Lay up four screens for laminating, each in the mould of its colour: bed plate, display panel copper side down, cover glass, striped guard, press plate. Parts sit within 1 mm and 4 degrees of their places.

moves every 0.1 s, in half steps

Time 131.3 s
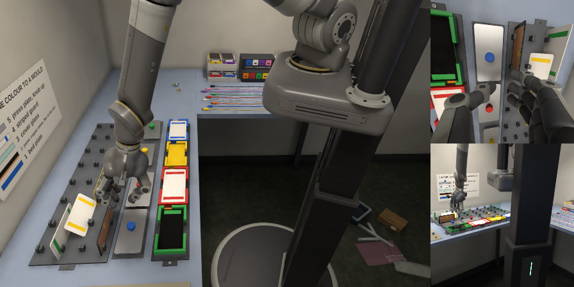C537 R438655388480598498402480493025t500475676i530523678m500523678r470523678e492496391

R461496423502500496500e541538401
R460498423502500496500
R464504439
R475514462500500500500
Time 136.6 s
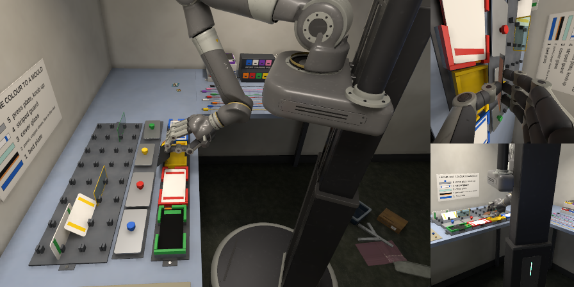C537 R468656455416554494446416497000t500488676i530509678m500508678r470508678e485532482

R543518549499500508500
R533514537502500506500
R522510526502500504500
R511506513500500502500
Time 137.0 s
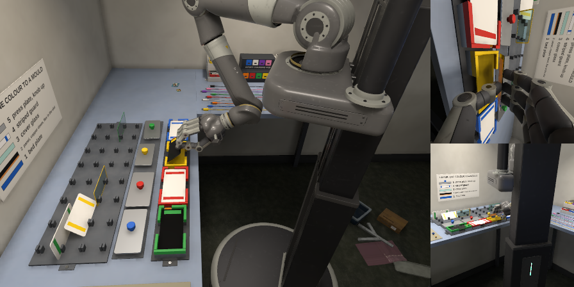C537 R475659463413550494450413497000t500488676i530509678m500508678r470508678e491539491

hold
hold
hold
hold
R500508500502498500500
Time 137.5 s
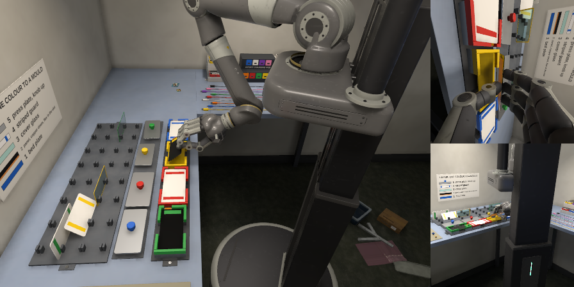C537 R475659464413549494451413496000t500488676i530509678m500508678r470508678e491540492

R498518500e493518491
R496520500502498500500
R496514500
R496510502
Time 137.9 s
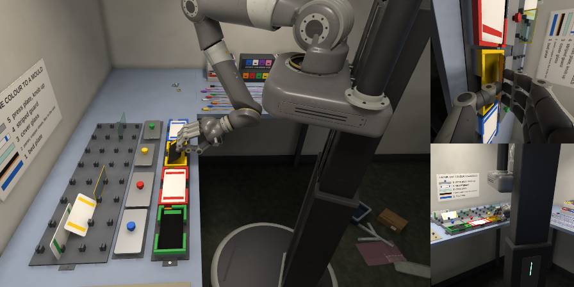C537 R475663464413549493451413495000t500488676i530509678m500508678r470508678e490543491

R494508500
hold
hold
hold
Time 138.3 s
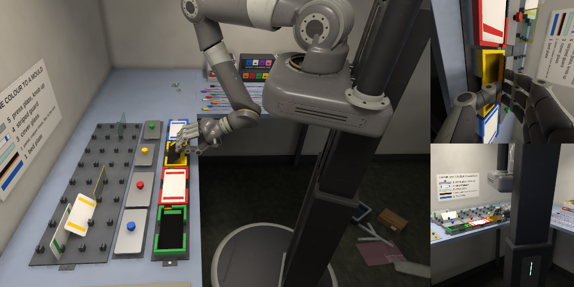C537 R474664464413549493451413495000t500488675i530509678m500508678r470508678e490544490

R500502500501500492500t500507497i500498499m500495498r500497499
R502504500501500484500t500502499i500499499m500498499r500499499
R500504500502500476500t500499500i500501500m500501500r500501500
R498502500500502468500t500498500i500502500m500502500r500502500
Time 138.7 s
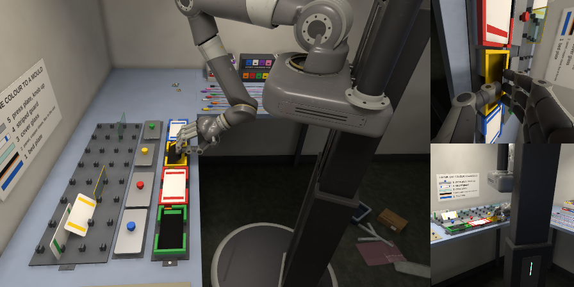C537 R475665464421561494440421494000t500486676i530510678m500509678r470508678e486538484

R496500500503502462500t500497500i500504500m500504500r500504500
R492502499503502460500t500496500i500505500m500505500r500505500
R490504497503502462500t500487500i500512500m500514500r500513500e470422392
R492506497503502462500t500489500m500512500
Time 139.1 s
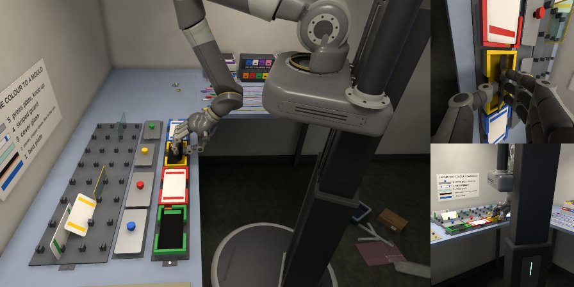C537 R474666464441580496420440494015t500479676i530518678m500518678r470517678e478521463

R496510500503502460500
R502514500503500462500
R506514502502500474500t500493502m500501500
R508512503t500490503
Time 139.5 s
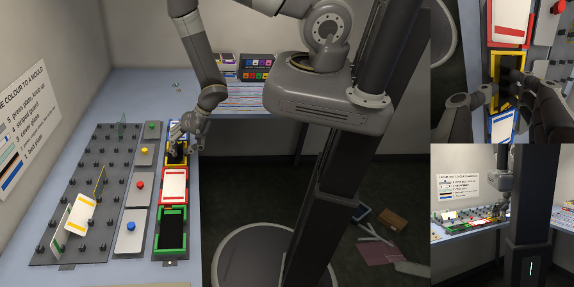C537 R474668464459591497409459494018t500482673i530523678m500523678r470523678e477511450

R508510501500500496500t500487504
R508508501500500498500
R506494500500500498500t500499501
R506482500500500496500t500503500
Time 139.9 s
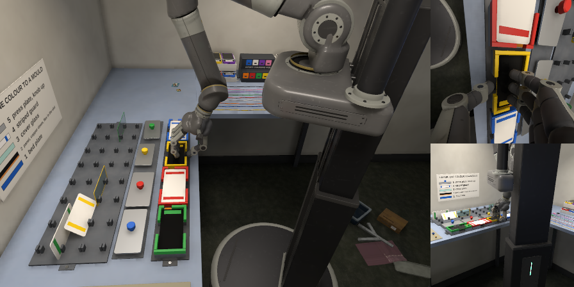C537 R476668464461592497408461493029t500471676i530523678m500523678r470523678e477511450

R500466502500500494500
R488456505500500494500
R461458519501500492500e524442496
R433468537501500492500e525450512
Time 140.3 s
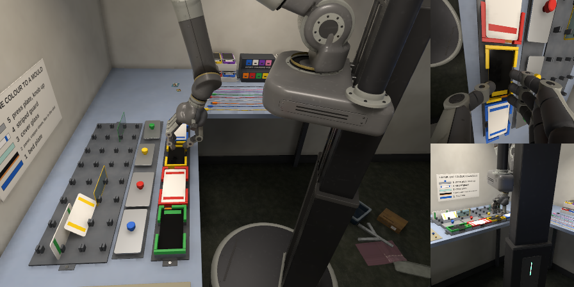C537 R470659467466594498406466493026t500474676i530523678m500523678r470523678e481500448

R416478548501500492500e524464528
R412486552503502492500e521478538
R410486552507502492500
R412486550508502495500
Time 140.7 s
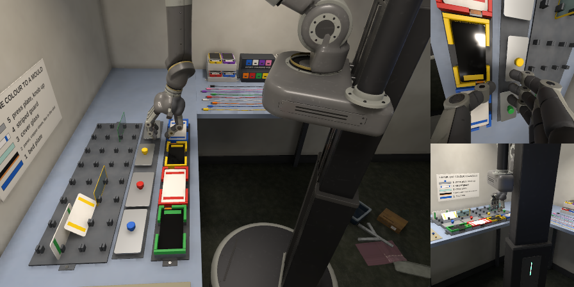C537 R451656478471596501404471493026t500474676i530523678m500523678r470523678e486494456

R420488546508502495500
R431492541508502495500
R433492539506502496500e535520599
R433492539502500496500e537532601
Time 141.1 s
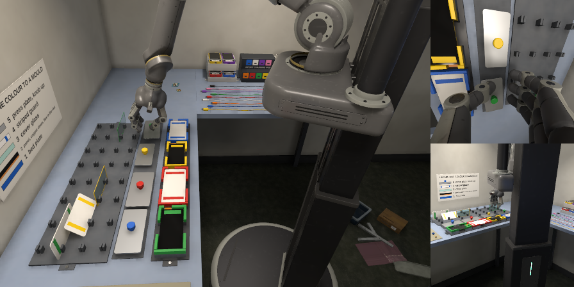C537 R435654487475597507403476493026t500474676i530523678m500523678r470523678e492497475

R435492541500500496500e528540578
R429494541498500496500e521554568
R419494544496498494500
R416496550492498493500
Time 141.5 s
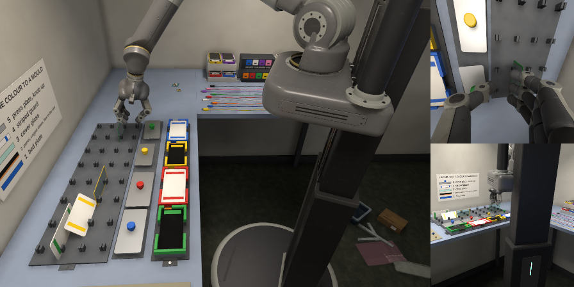C537 R418653497480598505402480493026t500474676i530523678m500523678r470523678e497509491

R420502548490498495500
R437508536492498497500
R461514517496498498500
R479512507498500500500
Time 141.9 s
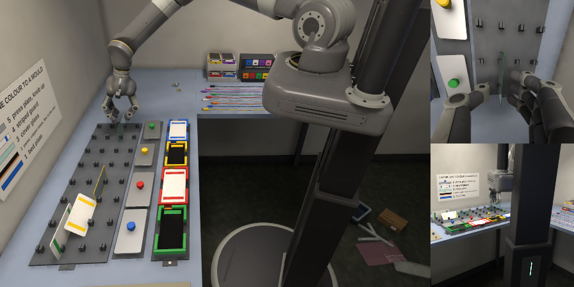C537 R407655503484599499402483493026t500474676i530523678m500523678r470523678e496525495

R492506501
hold
hold
hold
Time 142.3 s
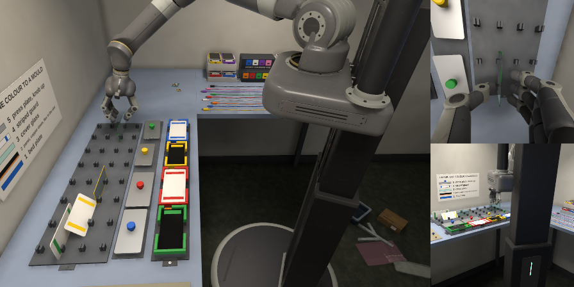C537 R406655503483598499402483494026t500474676i530523678m500523678r470523678e495526495

R500504500t500506500i500496501m500494500r500496501
R500510500r500496501
R500514500t500506500i500496500m500494500r500495500
R500514500t500506500i500494500m500494500r500494500
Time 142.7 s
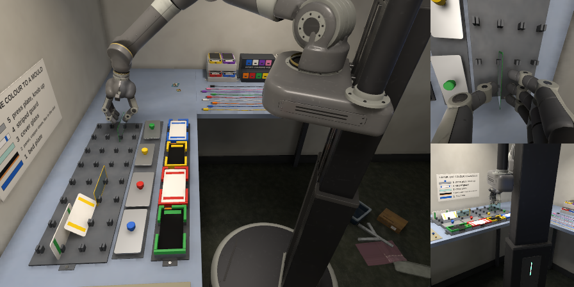C537 R406657503483598499402483494016t500479676i530519678m500518678r470519679e495527495

R500514500t500506500i500494500m500494500r500494500
R500512502t500506500i500495500m500494500r500494500
R500510502t500506500i500494500m500494500r500494500
R500506500t500506500i500494500m500494500r500493500
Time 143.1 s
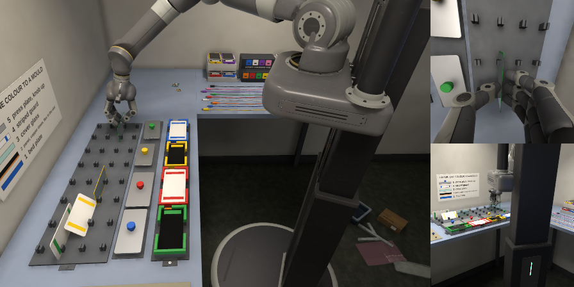C537 R406660503483598499402483493001t500486676i530512678m500511679r470512679e494530495

Rt500506500i500494500
Rt500502499i500499499m500498499r500498499
Rt500505497i500498498m500497498r500497498
Rt500509495i500497498m500495497r500496497
Ri500496498
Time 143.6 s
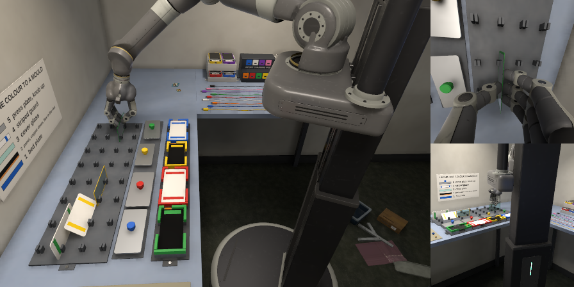C537 R406660503483598499402483493000t500489675i530509678m500509678r470509678e494530495

Rt500509496m500494498r500495498
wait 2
R502488500500500502500
R502472498500500504500
R504450494499500508500
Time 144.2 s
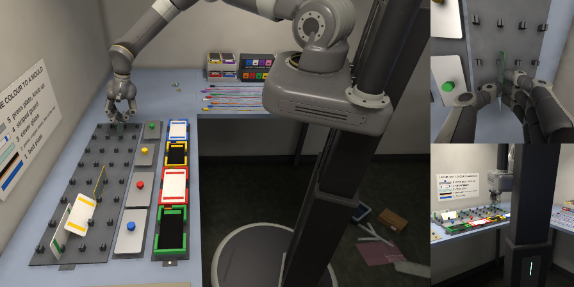C537 R406658503481598499402481493000t500489675i530509677m500508678r470509678e495527496

R511438483499500512500
R525454454499500514500
R542480423499500514500e515428487
R549498407499500514500e498432466
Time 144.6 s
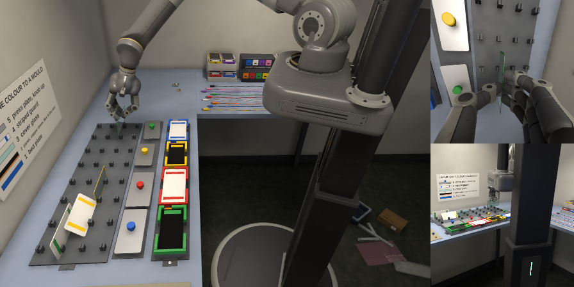C537 R410649496473596499404473494000t500489675i530509677m500508678r470508678e500511495

R547504407499498514500e477432434
R542506423497500510500
R535504438497500508500
R530504444497500508500
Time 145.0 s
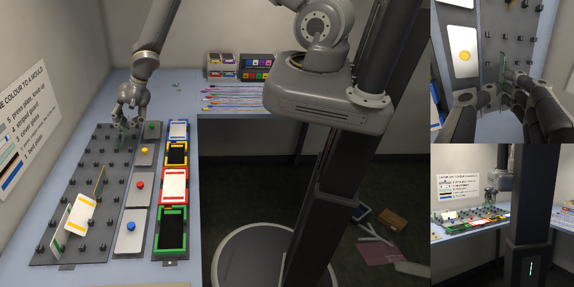C537 R421649476463593497407463493000t500489675i530509677m500508678r470508678e493498478

R533502438499500508500e460470383
R535502430499500508500e468478389
R539502427499500510500e472486392
R544502419499500512500e476494390
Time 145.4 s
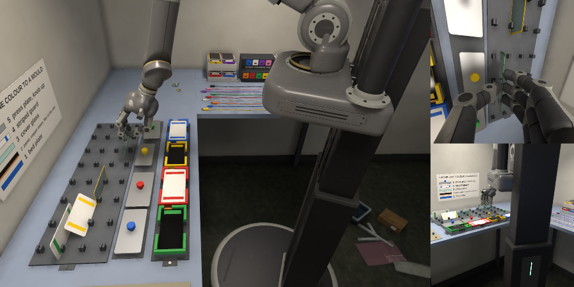C537 R428650461456590496410456494000t500489675i530509677m500508678r470508678e486493453

R546504413501500514500e481502396
R549504409501500514500
R551506407499500514500
R551506409499502514500
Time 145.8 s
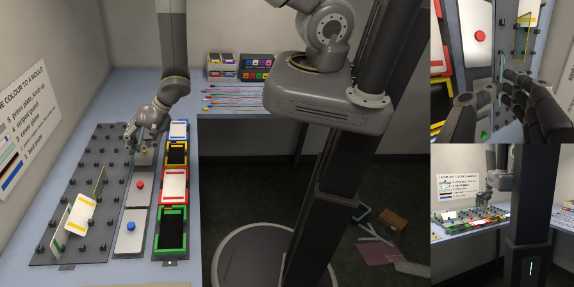C537 R439650442447585496415447494000t500489675i530509677m500508678r470508678e483494433

R551506409499502516500
R551504407499500516500
R551504407499500514500
R549506409499500514500
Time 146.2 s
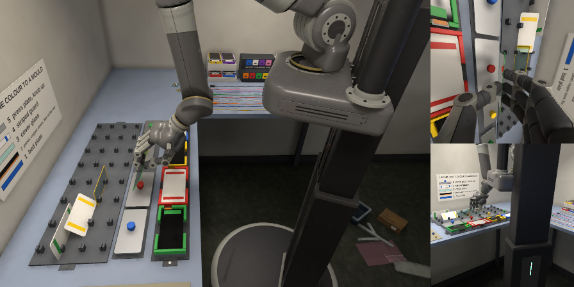C537 R450651421438578496422438495000t500489675i530509677m500508678r470508678e481499417

R549506409499500514500e502542418
R549506407499500514500e506546416
R551506407499500516500
R553506412499500514500
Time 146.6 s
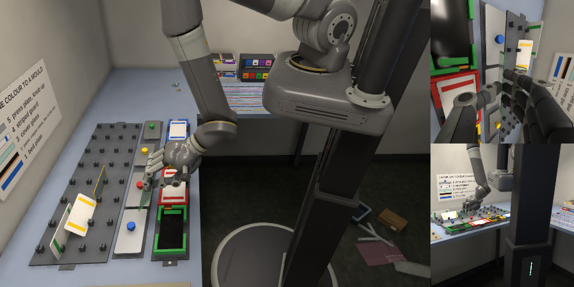C537 R460652401430571495429430495000t500489675i530509677m500508678r470508678e482508400

R550508417499500514500
R549510427499500512500
R553512438499500510500
R550514451499500510500
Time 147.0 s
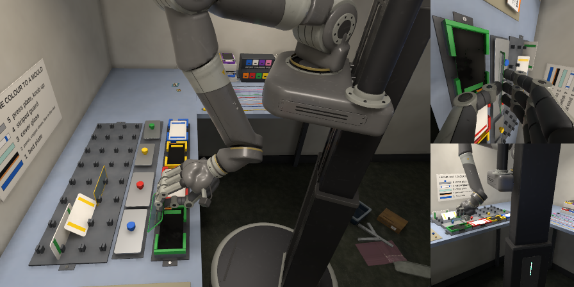C537 R472654385424565495435424495000t500489675i530509677m500508678r470508678e487518383

R545516461499500508500
R536512471
R523508482500500504500
R511504493
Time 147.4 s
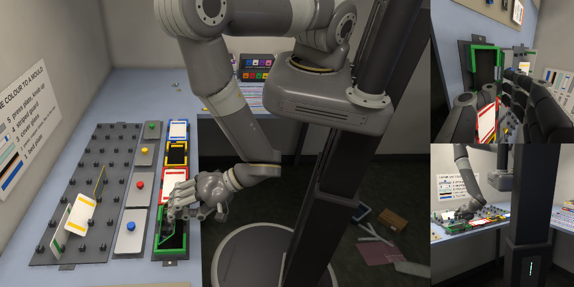C537 R480656378421561495439421495000t500489675i530509677m500508678r470508678e491525374

hold
Ri500497499m500493497
hold
hold
R498508500500500498500
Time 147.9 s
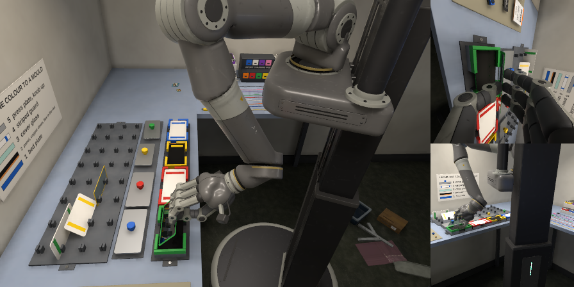C537 R480657378421561495439421496000t500489675i530509678m500508678r470508678e492526373

R498514500502498498500
R496516502
R496514502
R496510500
